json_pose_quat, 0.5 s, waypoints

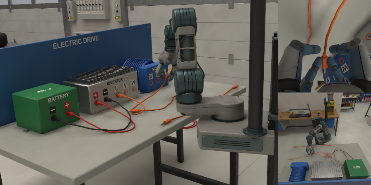R 419 -325 967, 23 -22 -95, 80 -52 31, 27, tips 0 -26 154, 29 0 151, 0 19 157, -20 0 157. Base. Camera -110 1549 1431, 33 -90 -27, -94 -33 -6
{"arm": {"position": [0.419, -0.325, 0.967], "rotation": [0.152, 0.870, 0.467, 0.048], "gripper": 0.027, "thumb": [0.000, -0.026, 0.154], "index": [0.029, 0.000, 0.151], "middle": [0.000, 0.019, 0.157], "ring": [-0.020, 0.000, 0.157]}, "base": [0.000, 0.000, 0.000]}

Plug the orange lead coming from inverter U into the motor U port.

{"arm": {"position": [0.403, -0.380, 0.960], "rotation": [0.159, 0.705, 0.691, -0.021], "gripper": 0.012, "middle": [0.000, -0.029, 0.116], "ring": [0.029, 0.000, 0.116]}}
